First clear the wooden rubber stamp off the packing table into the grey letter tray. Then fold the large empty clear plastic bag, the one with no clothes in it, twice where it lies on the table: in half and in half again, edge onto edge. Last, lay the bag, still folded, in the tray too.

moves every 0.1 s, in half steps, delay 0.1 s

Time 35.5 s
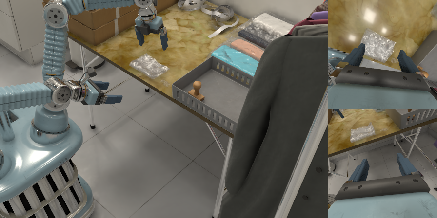C543 R462736525571546553559500419080e355691451 L496723586518598509590487459094e407682578

R501520386500512500500 L483504480501470474500
R503522386500512500500 L483506480499470476500
R503522386500514500500 L483506482499470474500
R503520394498512500500 L483506482501468474500
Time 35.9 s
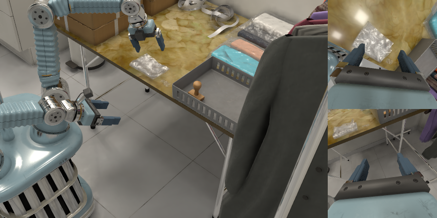C543 R462740503576547546552500415080e349695440 L493725583532593515593471478094e395681574

R500512430500508500500 L481504483501470476500
L481506483501470476500e453500455
L482506485501470476500
R498496502 L482506485501468474500
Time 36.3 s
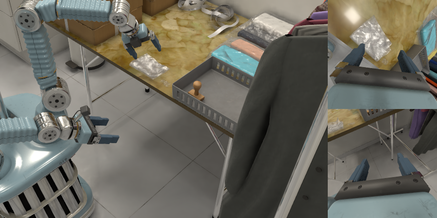C543 R463743488578547542547500412080e345699433 L490727579545586525589454500094e383681565

L481504483501468474500
L481504483499470474500
L481504483499470476500
L482504485501470476500
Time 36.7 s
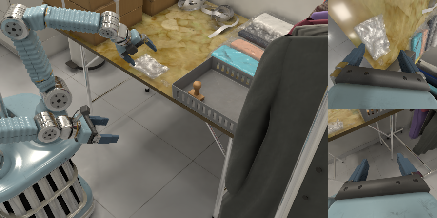C543 R463743488578547541547500412080e345699433 L487728576552578535579440516094e377682557

L482504485501468476500
L480504485501468476500
L480506485499470476500
L480506485501470474500e481534411
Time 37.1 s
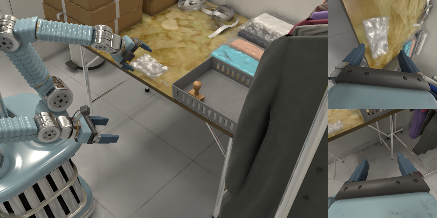C543 R463743488578547541547500412080e345699434 L484730572555569547563428531094e371686542

L480504485501470474500e485540406
L480504485501470476500
L486502490500482486500
hold
